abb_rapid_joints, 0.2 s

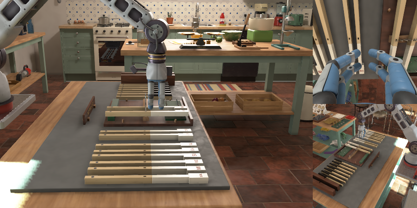R joints 9 41 86 0 55 -99, 904 -101 942, -1 0 -100, 0 100 0, 17, tips 18 -17 146, 18 16 146, -18 17 146, -18 -16 146. Torso joints 409. Base. Camera 866 -1159 1286, 4 95 -31, 100 -4 1
MoveAbsJ [9.2,40.8,85.5,0.0,54.5,-99.3], vmax, fine, tool0;
g_MoveTo 16.9;
Set_thumb [18.4,-16.7,146.2];
Set_index [18.4,16.2,146.4];
Set_middle [-18.4,16.6,146.2];
Set_ring [-18.4,-16.1,146.4];
Set_torso [409.4];
Set_base [0.0,0.0,0.0];

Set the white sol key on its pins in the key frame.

MoveAbsJ [14.1,42.1,83.1,-0.2,55.5,-104.0], vmax, fine, tool0;
g_MoveTo 16.5;
Set_thumb [18.4,-16.8,146.2];
Set_index [18.4,15.7,146.3];
Set_middle [-18.4,16.7,146.2];
Set_ring [-18.4,-15.3,146.4];
Set_base [0.0,0.1,0.0];
